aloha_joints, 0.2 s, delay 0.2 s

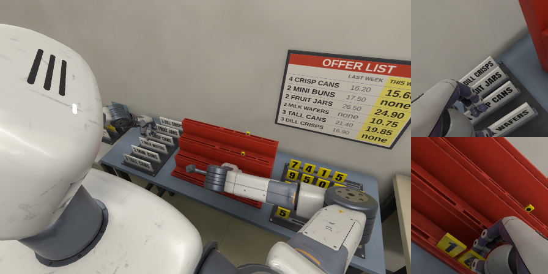R joints 65 25 -98 114 -159 84 -85, 478 -15 871, 6 2 -100, 100 3 6, 2, tips 15 38 125, 23 55 126, 6 55 126, -10 41 59, -22 40 54. L joints 78 73 -101 98 55 -36 44, 572 412 905, 3 0 -100, -100 1 -3, 25, tips 15 -27 124, 24 -68 125, 6 -67 125, -10 -40 66, -21 -39 60. Torso joints 744. Base. Camera 25 -206 1571, 64 37 -67, 44 -90 -8
[1.366, 1.266, -1.763, 1.705, 0.958, -0.631, 0.774, 0.26, 0.015, -0.027, 0.124, 0.024, -0.068, 0.125, 0.006, -0.067, 0.125, -0.010, -0.040, 0.066, -0.021, -0.039, 0.060, 1.134, 0.444, -1.706, 1.984, -2.772, 1.461, -1.488, 0.02, 0.015, 0.038, 0.125, 0.023, 0.055, 0.126, 0.006, 0.055, 0.126, -0.010, 0.041, 0.059, -0.022, 0.040, 0.054, 0.744, 0.000, 0.000, 0.000]

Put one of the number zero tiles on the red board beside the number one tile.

[1.366, 1.266, -1.763, 1.706, 0.958, -0.631, 0.774, 0.27, 0.015, -0.027, 0.124, 0.024, -0.067, 0.126, 0.006, -0.067, 0.125, -0.010, -0.040, 0.066, -0.021, -0.039, 0.060, 1.136, 0.444, -1.705, 1.992, -2.770, 1.468, -1.485, 0.00, 0.015, 0.038, 0.125, 0.023, 0.055, 0.126, 0.006, 0.055, 0.126, -0.010, 0.041, 0.059, -0.021, 0.040, 0.054, 0.744, 0.000, 0.000, 0.000]
